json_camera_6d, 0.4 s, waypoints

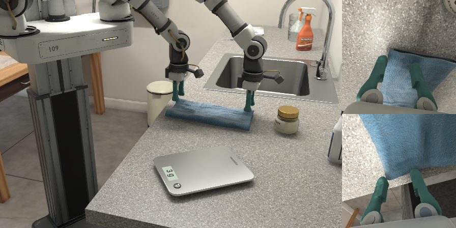R 26 -70 1303, 0 90 43, -38 40 -84, 40. L 263 -32 1222, -1 90 43, -38 40 -84, 40. Camera 538, 0 -90 -43
{"right": {"position": [0.026, -0.070, 1.303], "rotation": [0.926, 0.165, -0.340, -0.378, 0.398, -0.836], "gripper": 0.040}, "left": {"position": [0.263, -0.032, 1.222], "rotation": [0.926, 0.167, -0.338, -0.377, 0.398, -0.837], "gripper": 0.040}}

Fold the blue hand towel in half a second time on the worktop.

{"right": {"position": [0.020, -0.092, 1.286], "rotation": [0.922, 0.169, -0.347, -0.386, 0.396, -0.833], "gripper": 0.040}, "left": {"position": [0.250, -0.055, 1.214], "rotation": [0.886, 0.195, -0.421, -0.464, 0.385, -0.798], "gripper": 0.040}}
